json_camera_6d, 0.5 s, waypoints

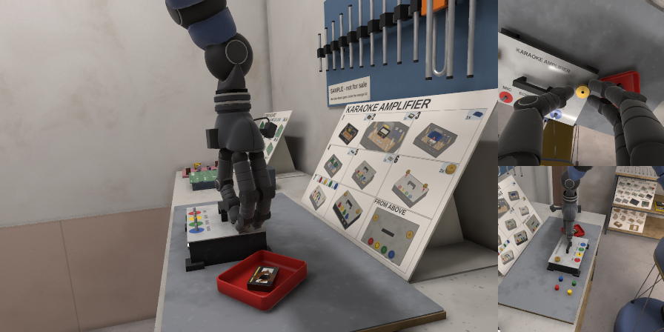R -13 85 533, 7 98 16, 52 10 -85, 23, tips 0 -24 177, 15 23 178, -15 22 178. Base. Camera 252, -7 -98 -16
{"arm": {"position": [-0.013, 0.085, 0.533], "rotation": [0.851, -0.144, 0.505, 0.520, 0.096, -0.849], "gripper": 0.023, "thumb": [0.000, -0.024, 0.177], "index": [0.015, 0.023, 0.178], "middle": [-0.015, 0.022, 0.178]}, "base": [0.000, 0.000, 0.000]}

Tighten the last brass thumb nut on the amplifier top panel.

{"arm": {"position": [-0.014, 0.086, 0.530], "rotation": [0.073, -0.168, 0.983, 0.995, -0.058, -0.084], "gripper": 0.013, "thumb": [0.000, -0.018, 0.177], "index": [0.015, 0.017, 0.178], "middle": [-0.015, 0.017, 0.178]}, "base": [0.000, 0.000, 0.000]}
